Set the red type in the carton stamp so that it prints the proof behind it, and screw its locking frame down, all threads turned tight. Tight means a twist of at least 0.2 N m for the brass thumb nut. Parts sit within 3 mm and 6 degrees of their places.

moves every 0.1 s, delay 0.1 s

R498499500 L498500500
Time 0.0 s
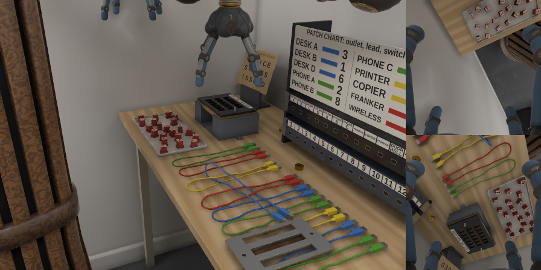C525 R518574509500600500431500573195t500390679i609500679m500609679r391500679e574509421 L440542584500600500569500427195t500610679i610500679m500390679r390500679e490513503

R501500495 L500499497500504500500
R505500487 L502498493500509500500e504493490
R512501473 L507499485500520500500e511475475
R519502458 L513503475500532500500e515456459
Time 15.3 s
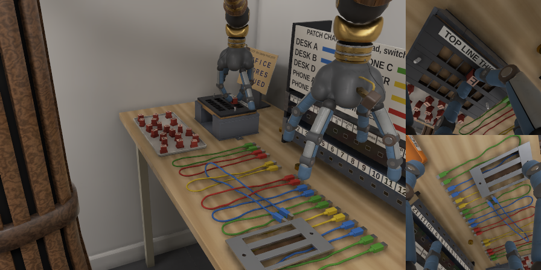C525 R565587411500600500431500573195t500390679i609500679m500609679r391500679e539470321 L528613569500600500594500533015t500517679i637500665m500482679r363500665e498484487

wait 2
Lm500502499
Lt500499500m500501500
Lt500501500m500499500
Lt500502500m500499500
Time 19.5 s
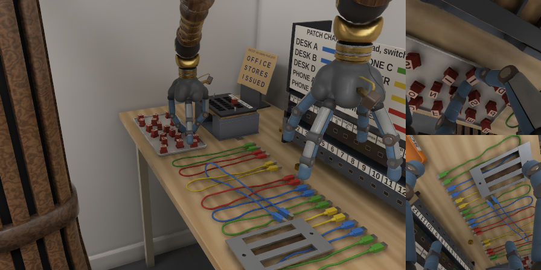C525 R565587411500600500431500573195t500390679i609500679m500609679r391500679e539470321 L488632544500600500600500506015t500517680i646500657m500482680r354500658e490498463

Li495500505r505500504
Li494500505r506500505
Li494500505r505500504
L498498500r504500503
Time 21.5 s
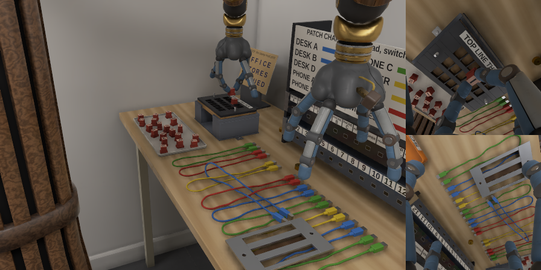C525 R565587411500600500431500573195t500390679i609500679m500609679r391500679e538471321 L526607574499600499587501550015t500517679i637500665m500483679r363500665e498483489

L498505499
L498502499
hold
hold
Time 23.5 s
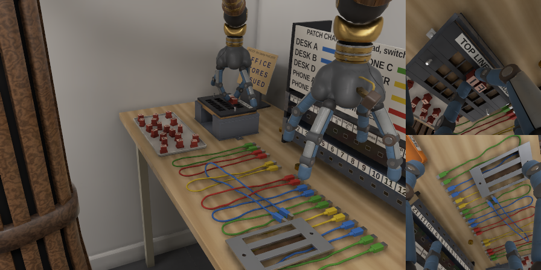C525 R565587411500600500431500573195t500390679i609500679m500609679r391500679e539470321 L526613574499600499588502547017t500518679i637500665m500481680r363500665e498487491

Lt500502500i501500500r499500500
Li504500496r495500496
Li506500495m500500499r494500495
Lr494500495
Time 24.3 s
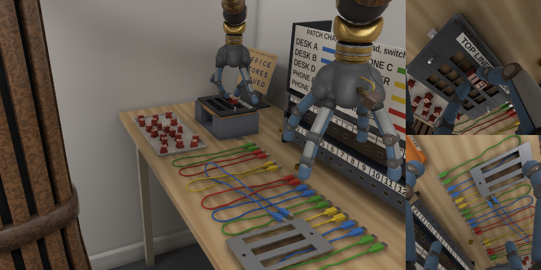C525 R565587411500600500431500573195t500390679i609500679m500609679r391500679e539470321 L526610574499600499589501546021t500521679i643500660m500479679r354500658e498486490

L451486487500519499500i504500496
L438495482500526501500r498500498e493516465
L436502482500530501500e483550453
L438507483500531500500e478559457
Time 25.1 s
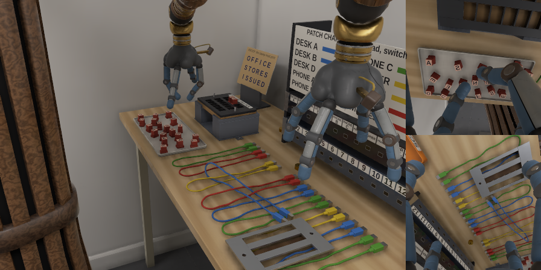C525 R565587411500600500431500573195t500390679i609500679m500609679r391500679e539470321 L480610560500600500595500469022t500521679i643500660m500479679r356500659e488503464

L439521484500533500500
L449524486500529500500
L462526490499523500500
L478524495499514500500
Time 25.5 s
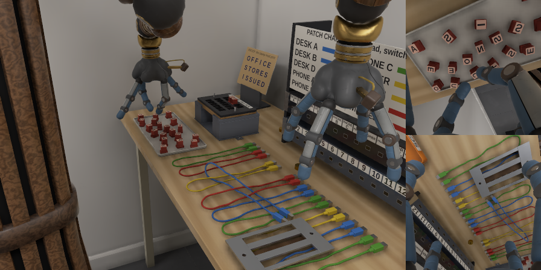C525 R565587411500600500431500573195t500390679i609500679m500609679r391500679e539470321 L456619554501600500571500430022t500521679i643500660m500479679r356500659e476522456

L491519498500506501500
L498511499
hold
hold
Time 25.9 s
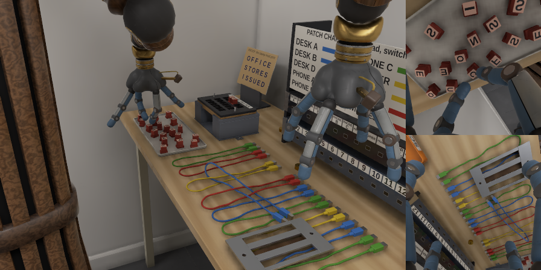C525 R565587411500600500431500573195t500390679i609500679m500609679r391500679e539471321 L452627553500600500564500423022t500521679i643500660m500479679r356500659e471529455

L498501500
L498507500
L498512500
L499512500
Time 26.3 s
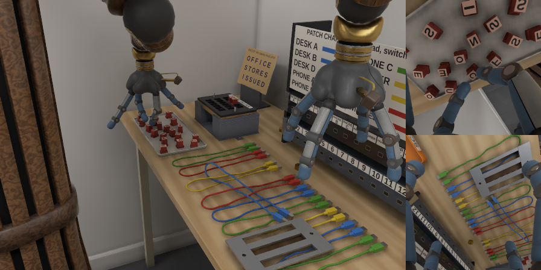C525 R565587411500600500431500573195t500390679i609500679m500609679r391500679e539471321 L452629553500600500564500423022t500521679i643500660m500479679r356500659e471529455

L499509501t500497500i503500497m500503500r498500498
Lt500495500m500505500
L499501500t500495500m500505500
Lt500495500m500505500
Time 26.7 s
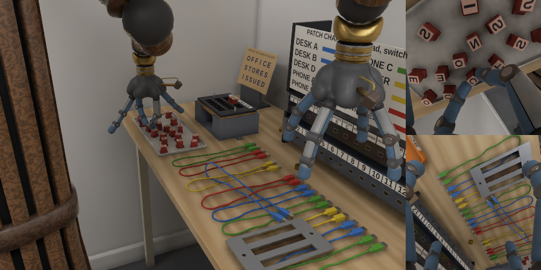C525 R565587411500600500431500573195t500390679i609500679m500609679r391500679e539471321 L452632553500600500564500424016t500517679i642500661m500482679r357500660e470531456

Lt500498498i503500498m500503498r498500498
Li501500499r500500499
Li499500500m500503497r501500501
Li497500502
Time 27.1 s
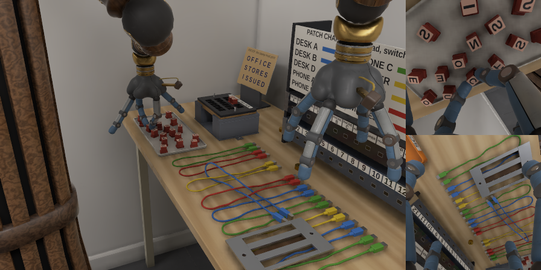C525 R565587411500600500431500573195t500390679i609500679m500609679r391500679e539471321 L452632553500600500564500424015t500517679i642500661m500482679r360500663e470531456

L498498500i495500504r499500499
L498491500
L501481500499501499500
L510467504499506499500i498500501r502500501
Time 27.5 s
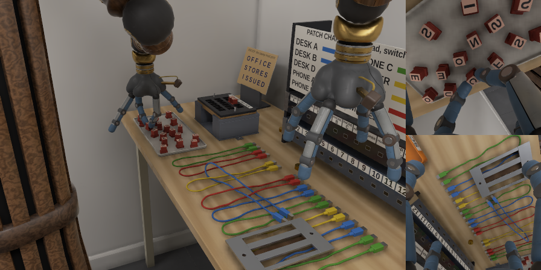C525 R565587411500600500431500573195t500390679i609500679m500609679r391500679e539471321 L452628553500600500564499423015t500517678i638500664m500483678r359500662e471529455

L520457508500513500500
L534459513500525500500r503500502
L546467517500535500500
L552474520500541500500
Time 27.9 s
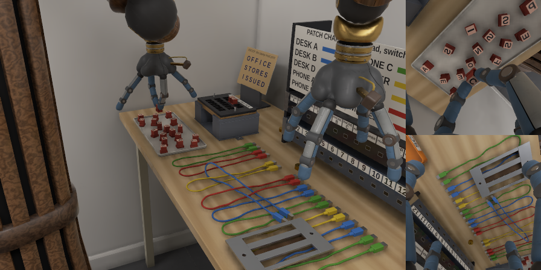C525 R565587411500600500431500573195t500390679i609500679m500609679r391500679e539471321 L467611558500600500534500406015t500517678i636500665m500483678r362500664e471529456

L555478521500543500500
L556482521500543499500
L557485521500543498500
L557488521500543498500
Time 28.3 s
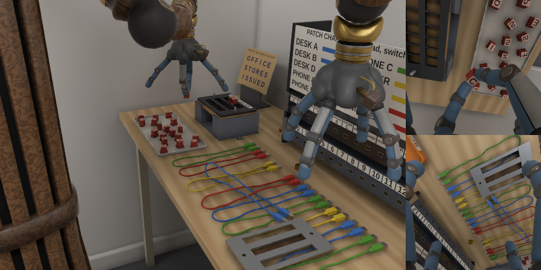C525 R565587411500600500431500573195t500390679i609500679m500609679r391500679e539471321 L488604566499600499477499403015t500517678i637500665m500483678r363500664e471533463

L557491521500543499500e509503534
L557496521500542498500e511499535
L554501520501540498500e509498535
L540510515501532498500e504500528
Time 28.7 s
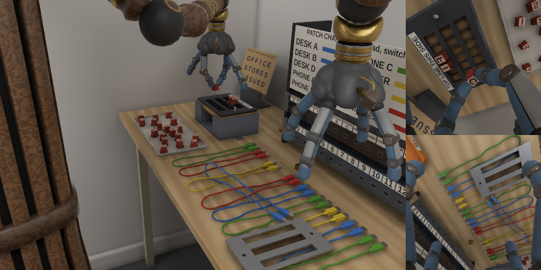C525 R565587411500600500431500573195t500390679i609500679m500609679r391500679e539471321 L514601575499600499423498436015t500517678i637500665m500483678r363500664e475535478

L524518509500522498500
L511519504500511498500
L503514502
L499507500501500498500
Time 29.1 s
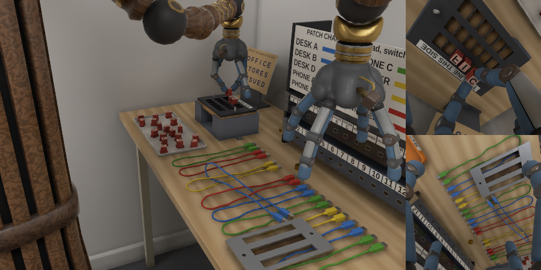C525 R565587411500600500431500573195t500390679i609500679m500609679r391500679e539470321 L524608579499600499408499460015t500517678i637500665m500483678r363500664e475536487

hold
hold
hold
L498501500
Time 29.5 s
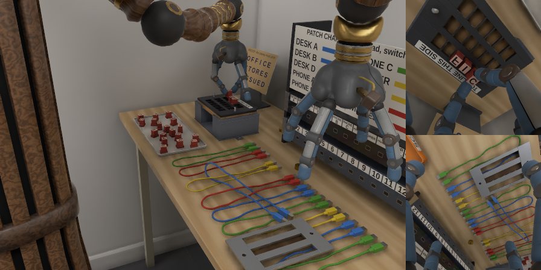C525 R565587411500600500431500573195t500390679i609500679m500609679r391500679e539470321 L524609579500600500408500460015t500517678i637500665m500483678r363500664e474537487

L498502500500499499500
L498504500
L498506500
L498507500
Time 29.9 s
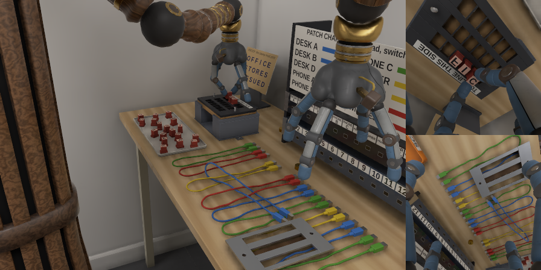C525 R565587411500600500431500573195t500390679i609500679m500609679r391500679e539470321 L524610579501600500409501459015t500517678i637500665m500483678r363500664e474538487

L499506500
L499504500
hold
hold
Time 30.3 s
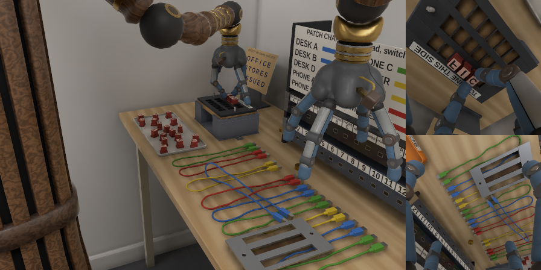C525 R565587411500600500431500573195t500390679i609500679m500609679r391500679e539470321 L524613579501600500409501459015t500517678i637500665m500483678r363500664e473539487

hold
hold
Lm500502499
Lt500499500m500501500
Lt500501500m500499500
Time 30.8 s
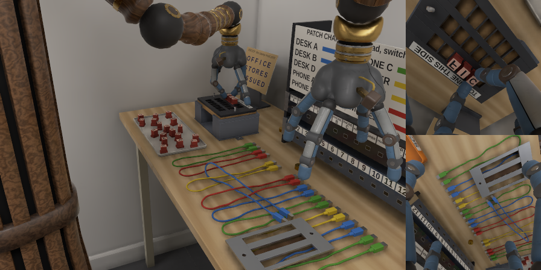C525 R565587411500600500431500573195t500390679i609500679m500609679r391500679e539470321 L524613579501600500409501459015t500517678i637500665m500482678r363500664e473539487

Lt500502500m500499500
Lm500498500
hold
Lt500501500i503500498m500499500r497500498
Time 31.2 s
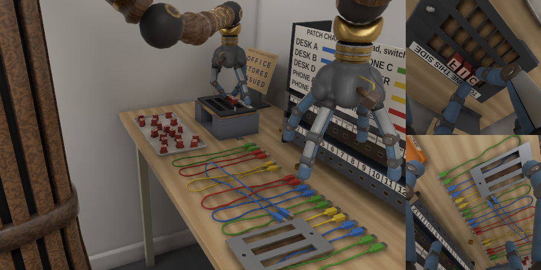C525 R565587411500600500431500573195t500390679i609500679m500609679r391500679e539470321 L524613579501600500409501459019t500519679i637500665m500480679r363500664e473539487

Lt500501500i506500495m500499500r494500496
L499497500t500501500i507500495r494500495
L498490500t500501500i506500496r496500496
L494483500500498500500r497500497
L476482499500493500500i501500499e501498490
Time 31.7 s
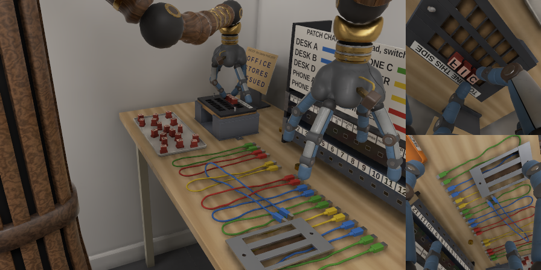C525 R565587411500600500431500573195t500390679i609500679m500609679r391500679e539470321 L523611579501600500409501459021t500520679i645500659m500480679r357500660e473538487

L455486499500487500500r498500499e495504484
L442494500500481501500i502500498e490509484
L437502501499477501500i503500497e489510487
L436508501499476501500e490509489
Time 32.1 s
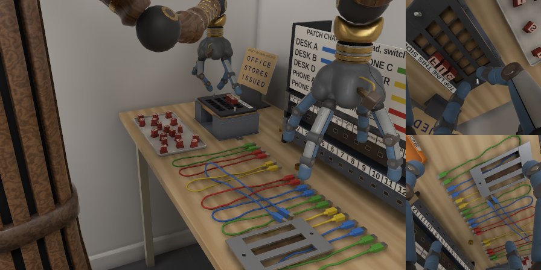C525 R565587411500600500431500573195t500390679i609500679m500609679r391500679e539470321 L504606579501600501420501439021t500521679i643500660m500479679r354500657e470541479

L437511501499475501500e490508490
L438514500499475501500i504500496e491507492
L438517500499476501500e493505494
L440520500500476501500e495504497
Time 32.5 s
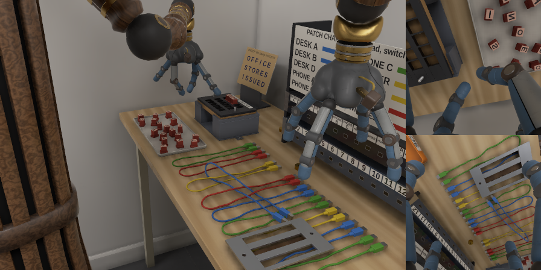C525 R565587411500600500431500573195t500390679i609500679m500609679r391500679e539470321 L481610579501600500444501417021t500521679i643500660m500479679r354500657e466544476

L445522500500476501500
L458525500499480501500
L472526501500486501500
L487521500500493501500
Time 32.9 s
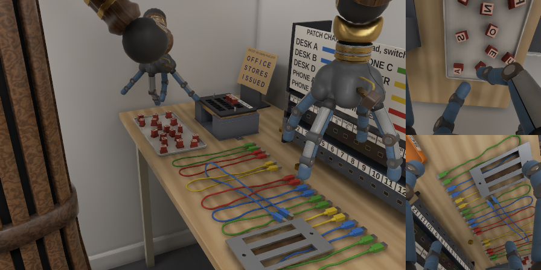C525 R565587411500600500431500573195t500390679i609500679m500609679r391500679e539470321 L457621579501600500478500402021t500521679i643500660m500479679r354500658e464546476

L495514499
L499507500
L499502500500500500500
hold
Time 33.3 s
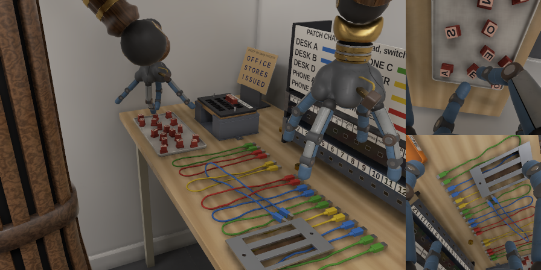C525 R565587411500600500431500573195t500390679i609500679m500609679r391500679e539470321 L455627579500600500482500402021t500521679i643500660m500479679r354500658e463547476

hold
hold
L499506501
L498512501501500500500
L498512501
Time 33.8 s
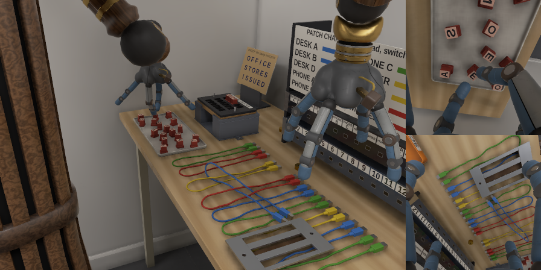C525 R565587411500600500431500573195t500390679i609500679m500609679r391500679e539470321 L455630579500600500482500402021t500521679i643500660m500479679r354500658e463548476

L499508500t500498500i503500497m500503500
L499504500t500496500m500505500
Lt500496500m500505500
Lt500495500i503500497m500505500
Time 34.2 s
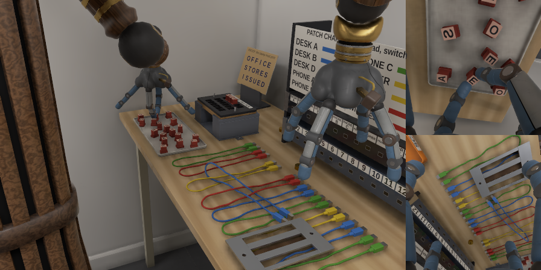C525 R565587411500600500431500573195t500390679i609500679m500609679r391500679e539470321 L455632579500600500482500402016t500518679i643500661m500482679r354500658e462548476

Lt500498499m500503498
Li501500499m500503497r503500502
Li500500499r504500503
Li500500499r505500504
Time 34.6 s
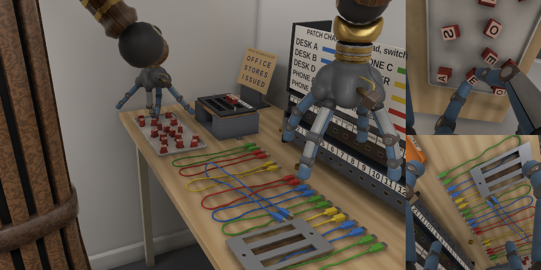C525 R565587411500600500431500573195t500390679i609500679m500609679r391500679e539470321 L455632579500600501482501402015t500518679i641500662m500483679r356500659e462548476

L498498500i501500499m500502499r505500504
L498490500
L501479500500502500500r504500503
L511465500500511500500
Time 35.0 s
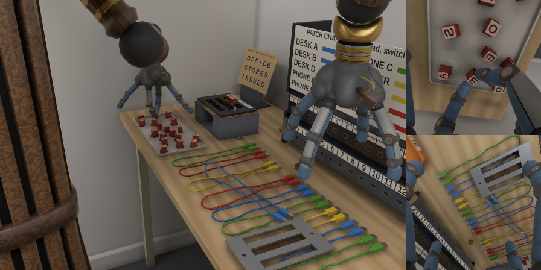C525 R565587411500600500431500573195t500390679i609500679m500609679r391500679e539470321 L455627579500600501481501402015t500518679i637500665m500483678r362500664e463547476

L523455501500521500500
L539456503499531500500e501500504
L551464504499539500500e501502509
L559472505500543500500e502502513
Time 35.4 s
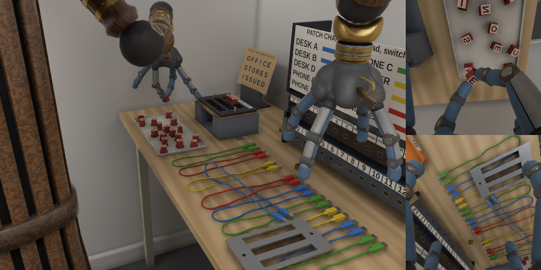C525 R565587411500600500431500573195t500390679i609500679m500609679r391500679e539470321 L468611580500600500447500415015t500518679i637500665m500483678r363500665e463547476

L562477505500541500500e505499516
L564482504500532500500e512492517
L564486504500522499500e519484516
L564491504500511499500e523479516
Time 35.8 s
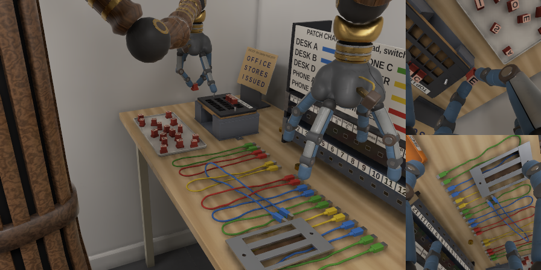C525 R565587411500600500431500573195t500390679i609500679m500609679r391500679e539471321 L499601582499600500410499457015t500518679i637500665m500483678r363500665e468544484

L561497504e522477516
L547508504e515484514
L530518503501500498500e507493510
L513519501
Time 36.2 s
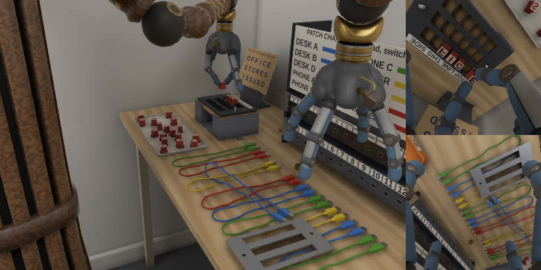C525 R565587411500600500431500573195t500390679i609500679m500609679r391500679e539470321 L519603583498600500408498460015t500518679i638500665m500483678r363500665e474538489

L503514500
L498508500
hold
hold
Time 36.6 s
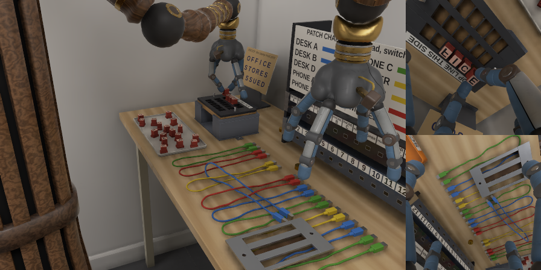C525 R565587411500600500431500573195t500390679i609500679m500609679r391500679e539470321 L521608583500600501408500460015t500518679i638500665m500483678r363500665e474539490

hold
L500501501498500501500
L500503501497500502500
L499505501
L499506500
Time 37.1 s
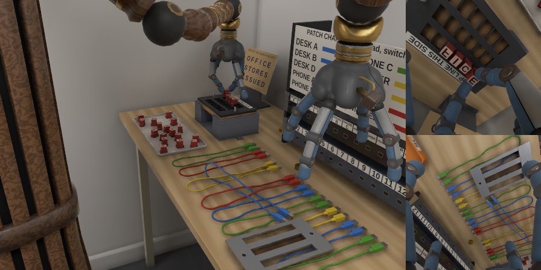C525 R565587411500600500431500573195t500390679i609500679m500609679r391500679e539470321 L522609584498600498408498460015t500518679i638500665m500483678r363500665e475538492

L498507500
L498506500
L499503500
hold
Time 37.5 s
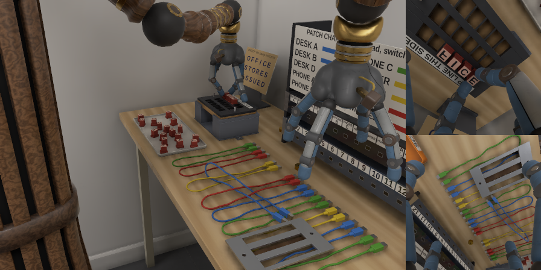C525 R565587411500600500431500573195t500390679i609500679m500609679r391500679e539470321 L522612584498600498408497460015t500518679i638500665m500483678r363500665e474539493

hold
hold
Lt500499499i502500499m500501500
Lt500500501i501500500m500501500
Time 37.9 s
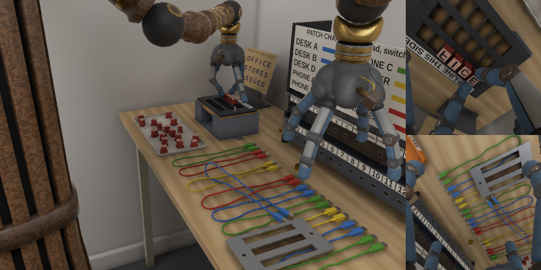C525 R565587411500600500431500573195t500390679i609500679m500609679r391500679e539470321 L522613584498600498408497460015t500518679i638500665m500483678r363500665e474539493

Lt500501500m500499500
Lt500502500m500498500
Lt500502499
Lr499500500
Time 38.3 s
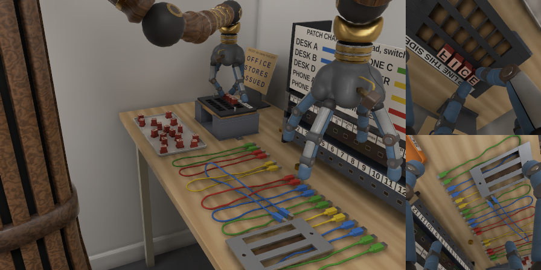C525 R565587411500600500431500573195t500390679i609500679m500609679r391500679e539470321 L522613584498600498408497460018t500519679i638500665m500482679r363500665e474539493

Lt500501500i504500497m500499500r496500497
Li506500495m500499500r494500495
Li506500495r494500495
Li505500496r495500496
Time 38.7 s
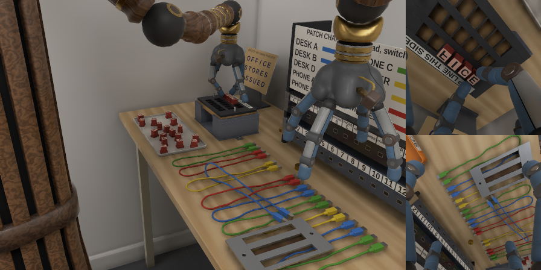C525 R565587411500600500431500573195t500390679i609500679m500609679r391500679e539470321 L522613584498600498408497460021t500520679i641500662m500480679r360500662e474539493

L498494500i503500497
L498486500501499498500r499500499
L487480496502498497500i503500497
L468478489501495499500e493505477
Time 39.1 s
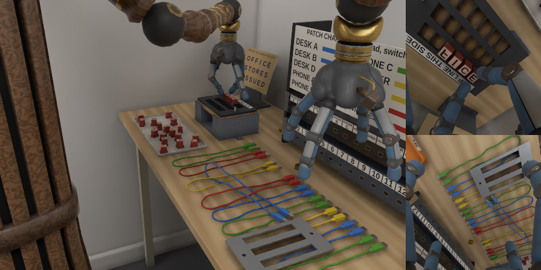C525 R565587411500600500431500573195t500390679i609500679m500609679r391500679e539470321 L522610584499600499409499459021t500521679i643500661m500480679r355500658e474538492

L452484485500493500500i505500496r498500498e488510473
L443496482500491500500e481516473
L440508481499490501500i502500498e475520473
L440516481499490501500e473519475
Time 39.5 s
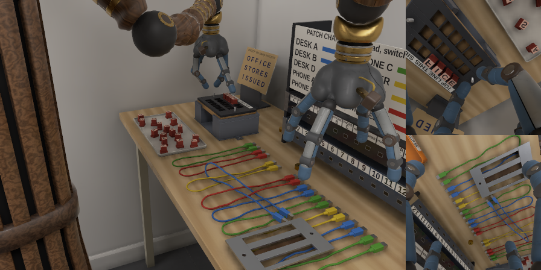C525 R565587411500600500431500573195t500390679i609500679m500609679r391500679e539470321 L501604577502600501414502449021t500521679i646500658m500480679r356500659e465546477

L443523482499490501500e474518477
L448530484499490501500e475515479
L458534487499491502500e480511484
L473534491499492501500
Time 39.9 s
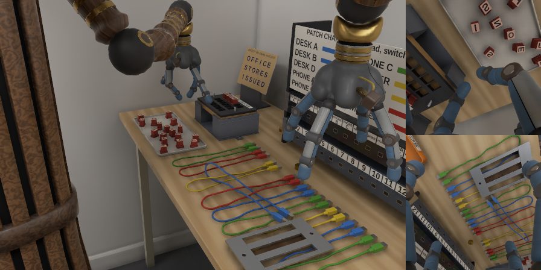C525 R565587411500600500431500573195t500390679i609500679m500609679r391500679e539471321 L480613570502600500421502438021t500521679i646500658m500480679r356500659e456552469

L485529495499494501500
L493520498
L498511500
hold
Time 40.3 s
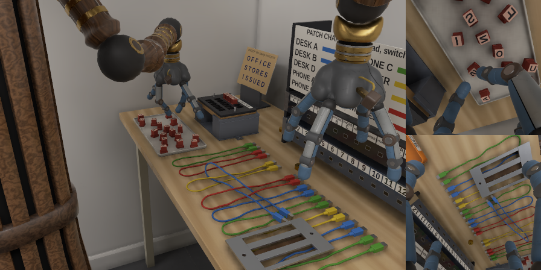C525 R565587411500600500431500573195t500390679i609500679m500609679r391500679e539471321 L473626567501600500427500432021t500521679i646500658m500480679r356500659e451554466

L499500500
hold
hold
L499506501
L499512501501499500500
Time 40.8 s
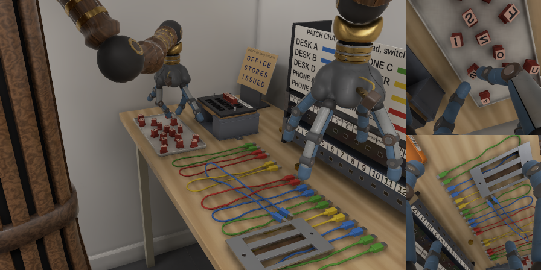C525 R565587411500600500431500573195t500390679i609500679m500609679r391500679e539471321 L473628568500600500427500432021t500521679i646500658m500480679r356500659e451555466

L498512501
L498508500t500497500m500503500r498500498
L498504500t500495500m500505500
L499502500t500495500m500506500
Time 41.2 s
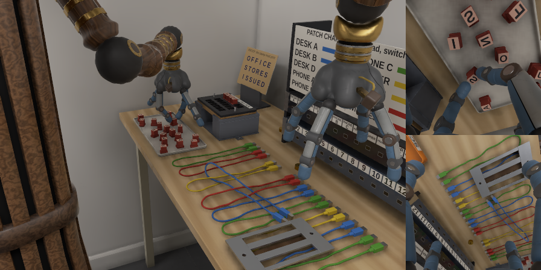C525 R565587411500600500431500573195t500390679i609500679m500609679r391500679e539471321 L473632568500600500428500431018t500519679i646500658m500481679r356500660e450555466

Lm500506500
Lt500498498i498500502m500504497r498500498
Li495500504r500500499
L498500500m500503497r501500500
